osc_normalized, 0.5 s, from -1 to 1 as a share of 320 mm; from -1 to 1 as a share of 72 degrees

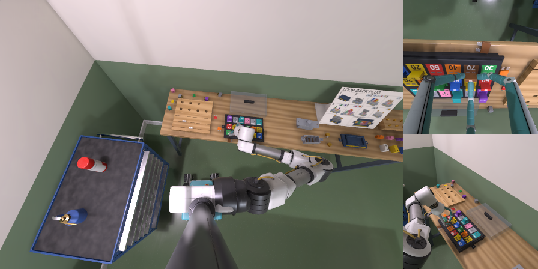R 461 -265 57, 44 -2 -90, 53 81 24, 20, tips 0 -22 199, 17 13 198, -6 3 195. Base. Camera 33 -10 1091, 36 0 -93, -1 -100 0

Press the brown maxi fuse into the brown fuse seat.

[-0.001, 0.001, 0.008, 0.000, 0.000, 0.000, 0.72, 0.000, -0.008, 0.001, 0.004, 0.002, 0.001, -0.004, 0.005, 0.001, 0.000, 0.000, 0.000]
